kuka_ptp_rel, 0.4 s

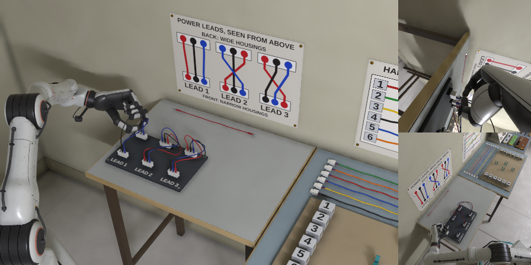R joints -51 50 74 -103 101 17, 632 305 844, 10 -91 -40, 99 11 0, 0, tips 24 56 155, 27 77 157, 10 64 89, -14 61 79, -31 59 72. Torso joints 380. Base. Camera -66 -1007 2030, 45 62 -64, 78 -62 -6

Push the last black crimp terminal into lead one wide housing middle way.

PTP_REL {A1 -0.66, A2 2.60, A3 -1.59, A4 -4.48, A5 4.46, A6 -4.24}
